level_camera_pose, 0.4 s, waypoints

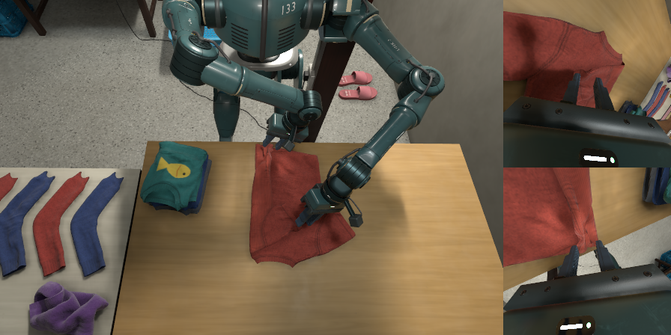R 77 792 462, -37 93 0, -93 -37 4, 33. L 159 787 217, -40 86 -31, -86 -47 -21, 26. Base. Camera 859, 1 90 43, 100 -2 0
R519698366463593500407463504033 L540697304460586469414453479026 B500500500

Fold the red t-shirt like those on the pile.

R540695361484599501401484501030 L559694302493596471409482462026
